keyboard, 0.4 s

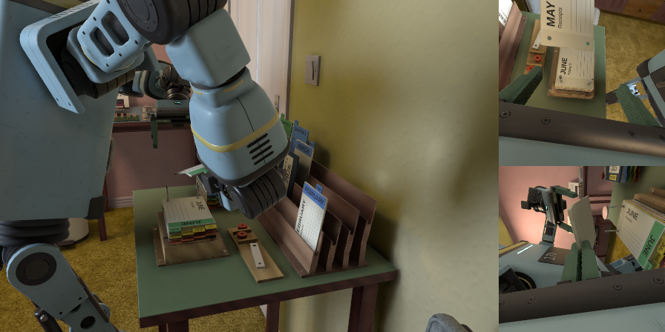R -74 244 730, -43 13 89, 24 97 -2, 3. L -173 245 935, 15 67 -73, -98 0 -20, 110. Base. Camera 470, 1 31 95, 100 -2 0

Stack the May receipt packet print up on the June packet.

R> a31 f48 w10 i5 e7 j12 x3
